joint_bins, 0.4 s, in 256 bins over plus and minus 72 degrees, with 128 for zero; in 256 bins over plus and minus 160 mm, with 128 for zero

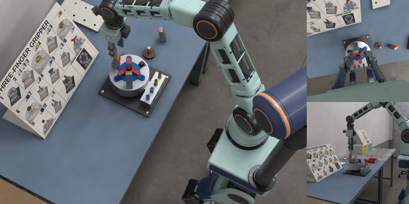R joints 22 34 22 87 -14 62 0, 569 -61 231, 0 0 -100, 5 -100 0, 42. Torso joints 411. Base. Camera 49 682 1849, 17 -35 -92, -89 -47 1

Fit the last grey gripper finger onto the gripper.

145 129 132 133 125 124 103 78 128 128 128 128
